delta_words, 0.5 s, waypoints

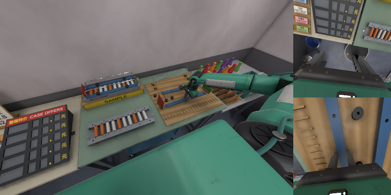R 325 614 503, 0 100 -1, -36 1 93, 27. L -495 302 45, 0 100 0, 93 0 38, 110. Base. Head -22 50. Camera 1475, 0 77 64, 100 0 0

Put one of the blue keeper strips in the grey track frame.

R up 30 tipaway 0 close 9 L right 0 B500500500 E500500
